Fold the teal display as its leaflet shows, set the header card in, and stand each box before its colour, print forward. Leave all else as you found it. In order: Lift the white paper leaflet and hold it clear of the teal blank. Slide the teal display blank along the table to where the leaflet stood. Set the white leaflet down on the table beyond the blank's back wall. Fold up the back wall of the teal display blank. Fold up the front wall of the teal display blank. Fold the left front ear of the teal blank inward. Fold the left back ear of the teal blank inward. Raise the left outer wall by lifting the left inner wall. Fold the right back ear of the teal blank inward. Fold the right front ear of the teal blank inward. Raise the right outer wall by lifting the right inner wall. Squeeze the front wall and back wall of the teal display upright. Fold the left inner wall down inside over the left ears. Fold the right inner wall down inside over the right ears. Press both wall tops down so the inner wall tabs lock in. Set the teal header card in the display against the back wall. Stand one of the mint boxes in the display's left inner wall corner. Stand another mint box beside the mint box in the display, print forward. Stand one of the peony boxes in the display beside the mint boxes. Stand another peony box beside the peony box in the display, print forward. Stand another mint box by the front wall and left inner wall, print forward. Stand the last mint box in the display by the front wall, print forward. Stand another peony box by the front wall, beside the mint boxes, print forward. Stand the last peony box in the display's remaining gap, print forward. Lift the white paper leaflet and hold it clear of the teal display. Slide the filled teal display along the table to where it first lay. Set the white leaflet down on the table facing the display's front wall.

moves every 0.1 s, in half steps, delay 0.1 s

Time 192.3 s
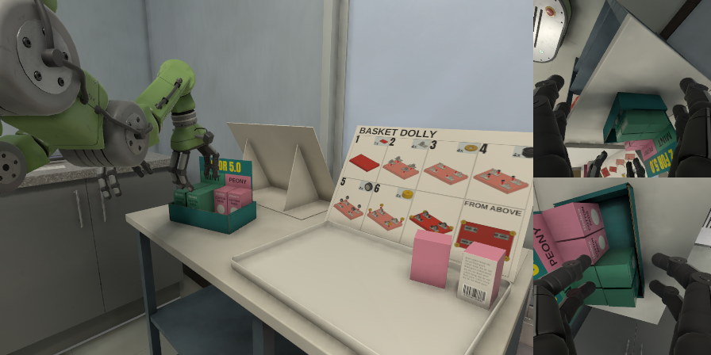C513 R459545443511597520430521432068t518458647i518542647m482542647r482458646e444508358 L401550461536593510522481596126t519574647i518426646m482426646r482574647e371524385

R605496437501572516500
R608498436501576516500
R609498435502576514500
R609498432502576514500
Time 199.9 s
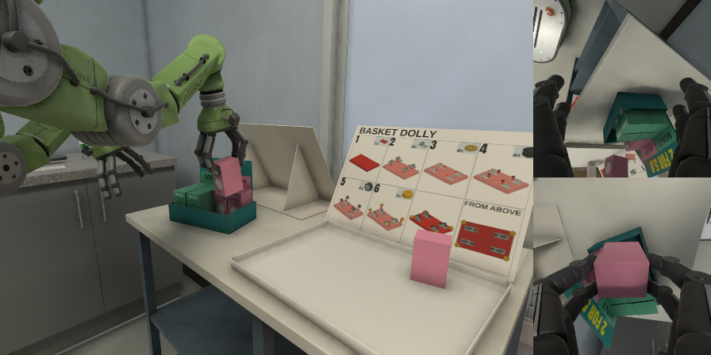C513 R469534441511598519434521428051t518466646i518534646m482534646r482466646e446499358 L401550461536593510522481596126t519574647i518426646m482426646r482574647e371524385

R446504529499460492500
R469502514501476496500
R486500505
hold
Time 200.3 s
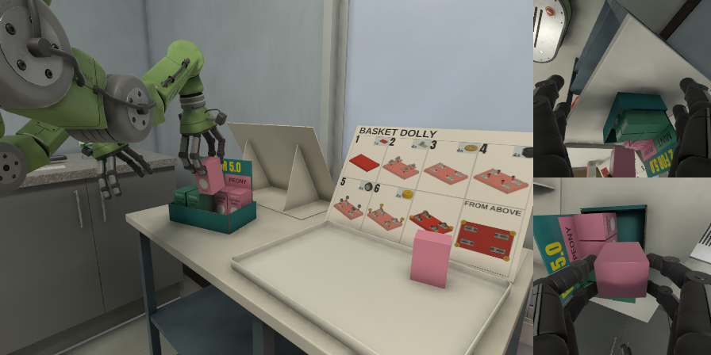C513 R460535445512597520453523415051t518466646i518534646m482534646r482466646e444499360 L401550461536593510522481596126t519574647i518426646m482426646r482574647e371524385

hold
hold
R502520497501498498500
R504544495502498497500
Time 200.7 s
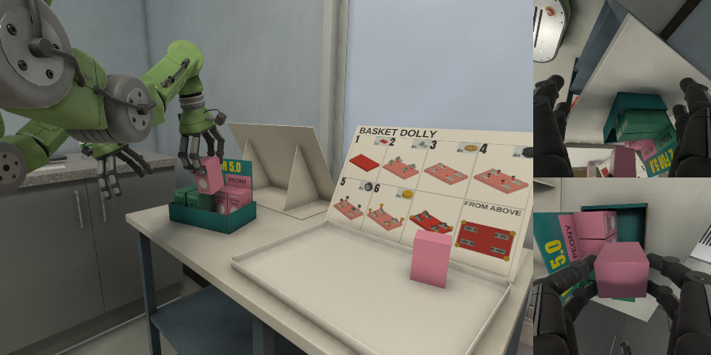C513 R460537445512597521453524415051t518466646i518534646m482534646r482466646e444500360 L401550461536593510522481596126t519574647i518426646m482426646r482574647e371524385

R502558497
R500562500503500500500
R499560502
R498554503
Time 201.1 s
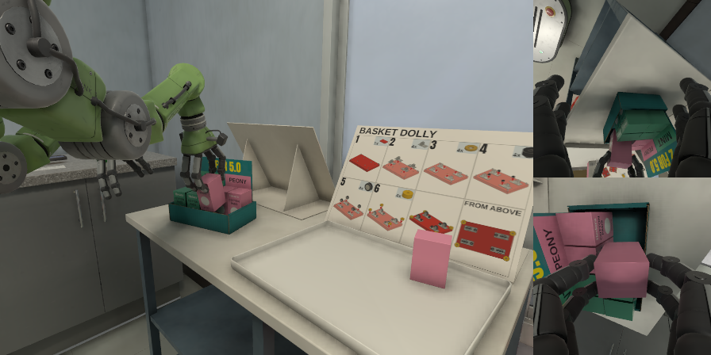C513 R461550446513597522453525415051t518466646i518534646m482534646r482466646e443506358 L402550461536593510522481596126t519574647i518426646m482426646r482574647e371524385

R499542502
R498528499
R498514496
hold
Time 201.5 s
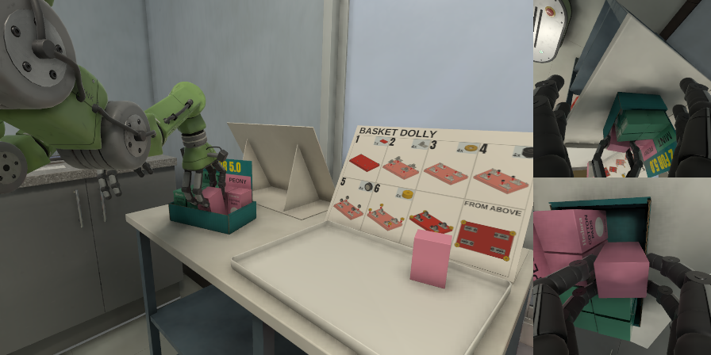C513 R460557446513597522453525415051t518466646i518534646m482534646r482466646e443508357 L401550461536593510522481596126t519574647i518426646m482426646r482574647e371524385

hold
R501500498t500505499i500493499m500494499r500507499
Rt500499500i500499500m500499500r500501500
Ri500501500m500501500r500499500
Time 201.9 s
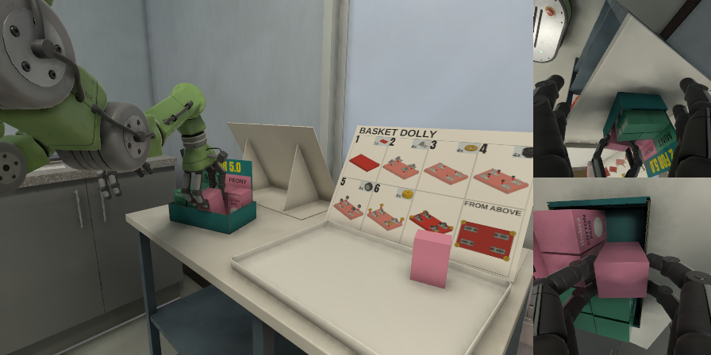C513 R460557446512597522453525415053t518465646i518534646m482534646r482465646e443508357 L401550461536593510522481596126t519574647i518426646m482426646r482574647e371524385

R500500497t500499500i500501500m500501500r500498500
R500502497t500498500i500502500m500502500r500498500
R498502496t500497500i500503500m500503500r500498500
R498498496t500494500i500507500m500507500r500494500
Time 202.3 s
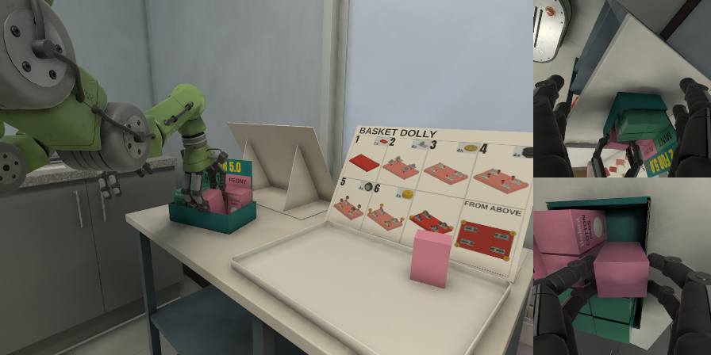C513 R460558446513597522453525415058t518463646i518537646m482537646r482463646e443509357 L401550461536593510522481596126t519574647i518426646m482426646r482574647e371524385

R498494493i500506500m500506500
R498484493
R498476493
R496466492
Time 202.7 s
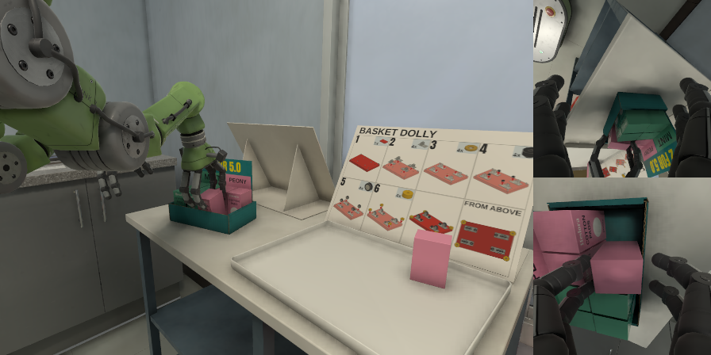C513 R460555445513597522453525415068t518458646i518542646m482542646r482458646e443508356 L401550461536593510522481596126t519574647i518426646m482426646r482574647e371524385

R496460492
R496456489
R497458488
R513472482497494498500
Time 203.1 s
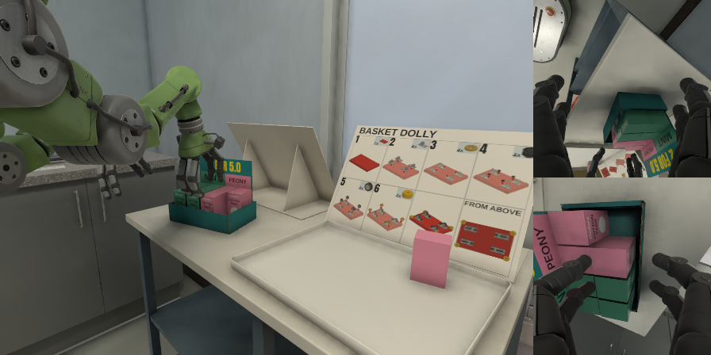C513 R459546444513597522453526415068t518458646i518542646m482542646r482458646e443506356 L401550461536593510522481596126t519574647i518426646m482426646r482574647e371524385

R538490473494486498500
R566496459494476498500
R589496449492468497500
R605496441489464494500
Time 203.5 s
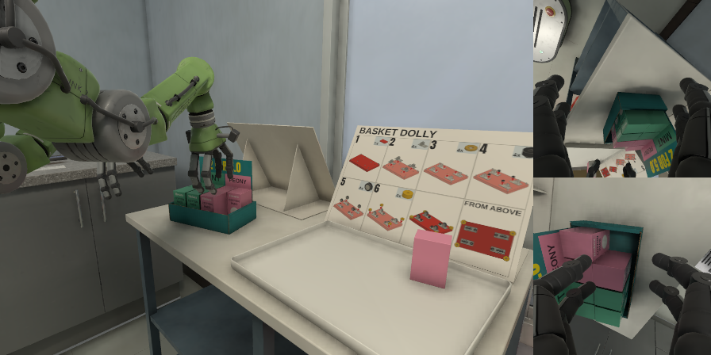C513 R472544436511597520469522408068t518458646i518542646m482542646r482458646e446504352 L401550461536593510522481596126t519574647i518426646m482426646r482574647e371524385

R607498438489462494500
R608500436491460496500
R608500436490460497500
R607500438488460496500
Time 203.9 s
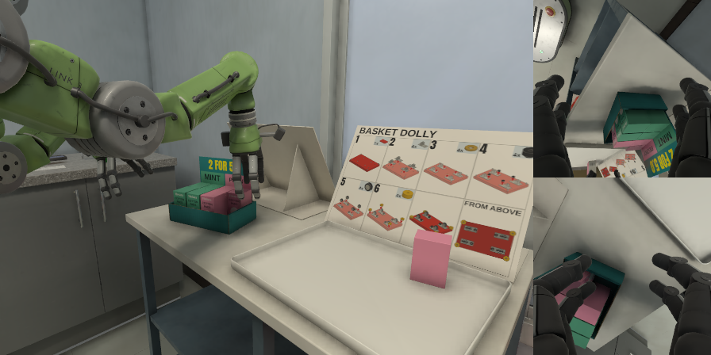C513 R497545422508599515498516401068t518458646i518542646m482542646r482458646e453502348 L402550461536593510522481596126t519574647i518426646m482426646r482574647e371524385

R609500439489460494500
R610500438491460496500
R608500436492458497500
R607500438491458498500
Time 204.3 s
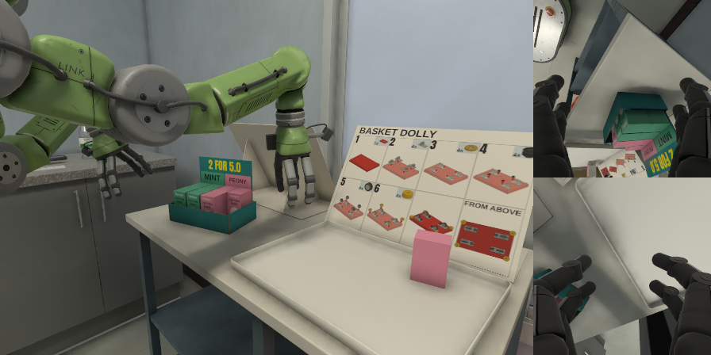C513 R521545408505599511529509405068t518458646i518542646m482542646r482458646e463497349 L402550461536593510522481596126t519574647i518426646m482426646r482574647e371524385

R609500439491460498500
R610500438492460497500
R607502438492460497500
R609500439493460500500e576456505 Le500502500
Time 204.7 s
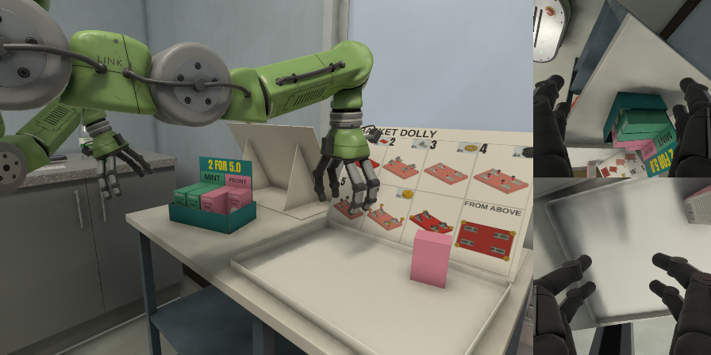C513 R545546395503600506557503418068t518458646i518542646m482542646r482458646e478491350 L402550461536593510522481596126t519574647i518426646m482426646r482574647e371524385

R607500441493460500500
R601500443493462500500
R590498447493466500500e576472499
R561496466497476498500e540492500 Le500496500
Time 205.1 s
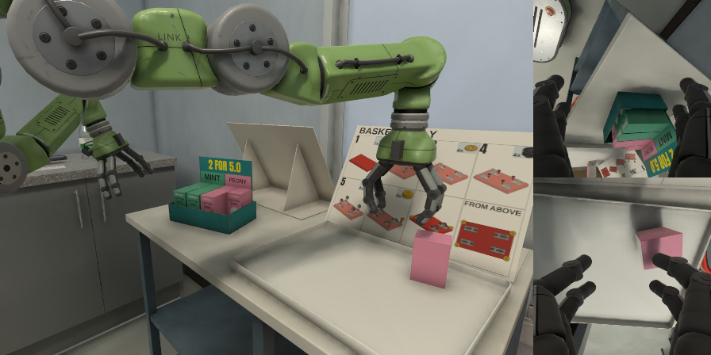C513 R567546382500600501578501437068t518458646i518542646m482542646r482458646e496481350 L402550461536593510522481596126t519574647i518426646m482426646r482574647e371525385

R530498483498486499500e526492499
R517498490498492499500e519492502
R514498491498494499500
R514498491498494499500
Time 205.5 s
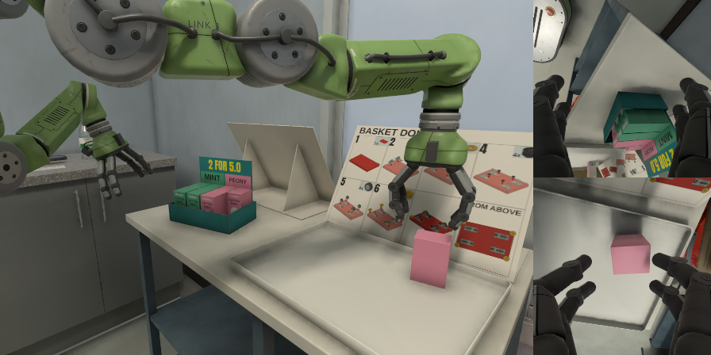C513 R573546379500600500582500443068t518458646i518542646m482542646r482458646e501480350 L402550460536593510522481596126t519574647i518426646m482426646r482574647e371525385

R514498491500494500500e514498501
R508500496500496500500 Le500498500
R501498498
hold
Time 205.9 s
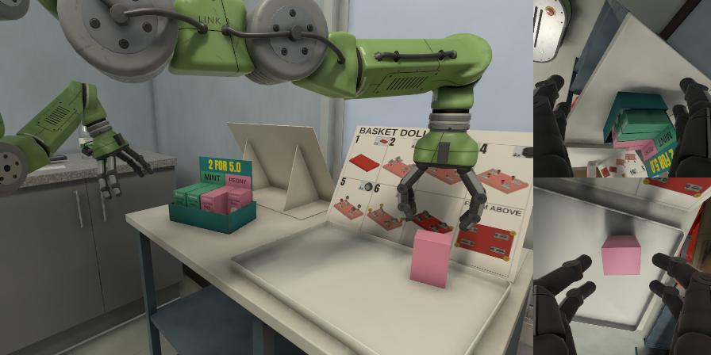C513 R576546378500600500584500446068t518458646i518542646m482542646r482458646e503479350 L402550460536593510522481596126t519574647i518426646m482426646r482574647e371524385

hold
hold
hold
R497498500
R496498502
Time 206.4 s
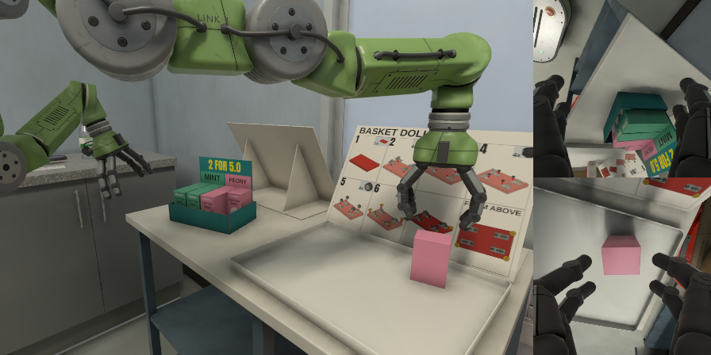C513 R575546378500600500584500446068t518458646i518542646m482542646r482458646e503479350 L402550460536593510522481596126t519574647i518426646m482426646r482574647e371524385

hold
hold
hold
R497524500t500505500i500495500m500495500r500505500
R497552500
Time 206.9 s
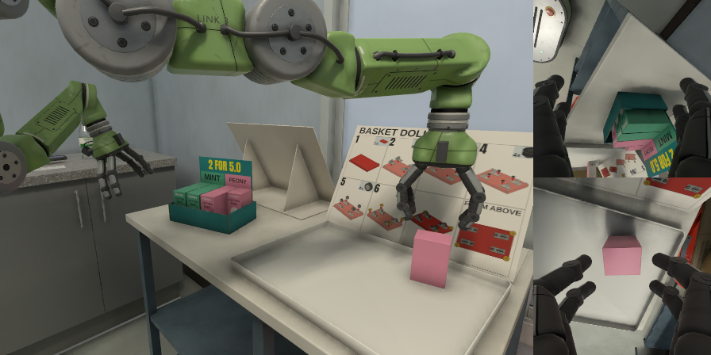C513 R575547378500600500584500446068t518458646i518542646m482542646r482458646e503480350 L402550460536593510522481596126t519574647i518426646m482426646r482574647e371524385

R497558500t500505500i500495500m500495500r500505500
R498548499t500505500i500495500m500495500r500505500
R498528499t500505500i500495500m500495500r500505500
Rt500505500i500495500m500495500r500505500
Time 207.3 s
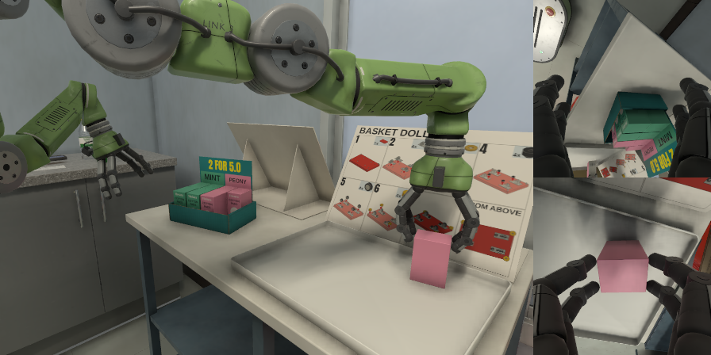C513 R575559378499600500584500446056t518465647i518536646m482536647r482464647e504483351 L402550461536593510522481596126t519574647i518426646m482426646r482574647e371524385

R496500499t500501500i500499500m500499500r500501500
Rt500504499i500493499m500493499r500506499
Rt500508499i500487498m500488498r500512498
Rt500510498i500485497m500485497r500514497
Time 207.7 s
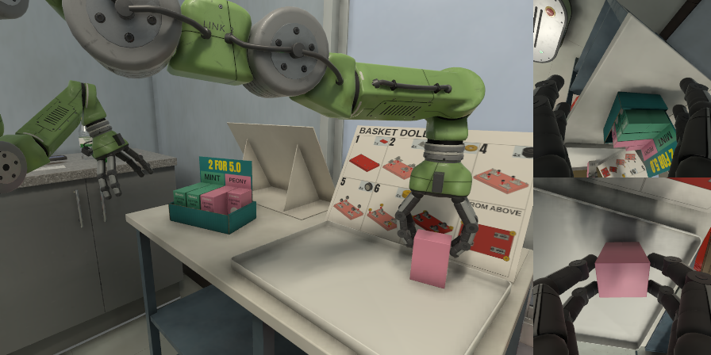C513 R575559378500600500584500446052t518467646i518534646m482534646r482466646e504484351 L402550460536593510522481596126t519574647i518426646m482426646r482574647e371524385

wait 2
R498480499
R498456499
R498424499
R494402501500502500500
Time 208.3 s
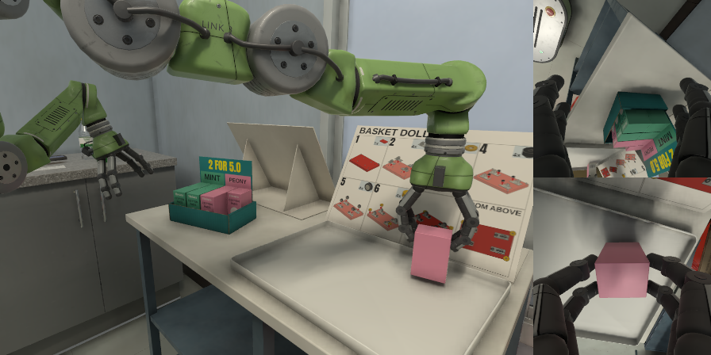C513 R575553378500600500584500446051t518467646i518534646m482534646r482466646e503481350 L402550461536593510522481596126t519574647i518426646m482426646r482574647e371524385

R486404505500506500500
R473424512500510500500
R456452525503516500500
R438472536503524500500
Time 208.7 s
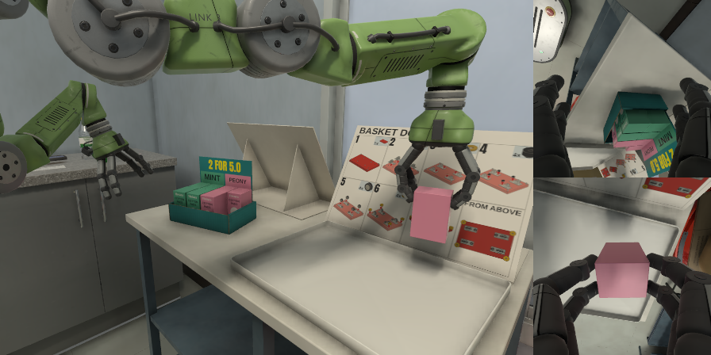C513 R572534380501600501581500441051t518467646i518534646m482534646r482466646e498477350 L402550460536593510522481596126t519574647i518426646m482426646r482574647e371524385

R417488547504534498500
R399496557506540499500
R393500559507542500500
R393500562507544500500
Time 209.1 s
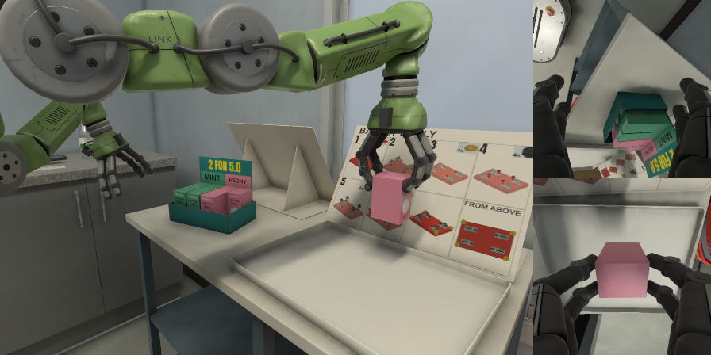C513 R553532391503600504563501422051t518467646i518534646m482534646r482466646e483486351 L402550461536593510522481596126t519574647i518426646m482426646r482574647e371524385

R390500562507544500500
R390500562509544502500
R393500562508544503500
R393500562509544504500
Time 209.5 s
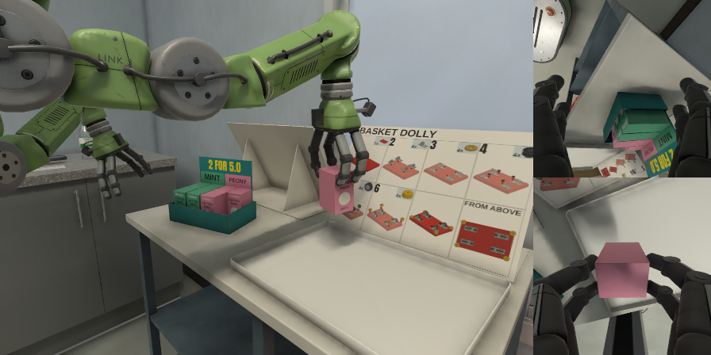C513 R530532405506599509534506406051t518467646i518534646m482534646r482466646e468493352 L402550461536593510522481596126t519574647i518426646m482426646r482574647e371524385

R393500562510544503500
R391500561510544503500
R393500559509544504500
R393500559509542504500
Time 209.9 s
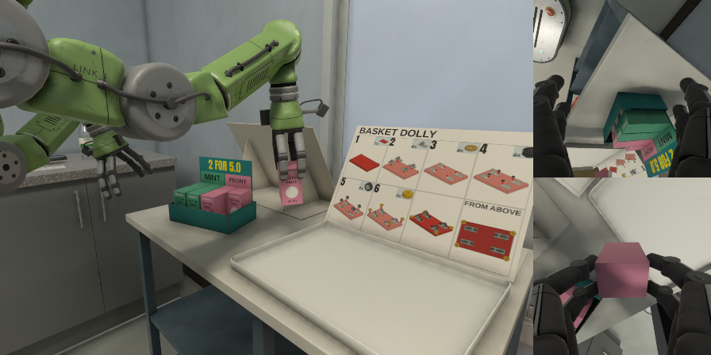C513 R506532419509599513501513401051t518467646i518534646m482534646r482466646e458499353 L402550461536593510522481596126t519574647i518426646m482426646r482574647e371524385

R394502560511542506500
R395502559511542506500
R401506555511540506500
R411508548509536504500
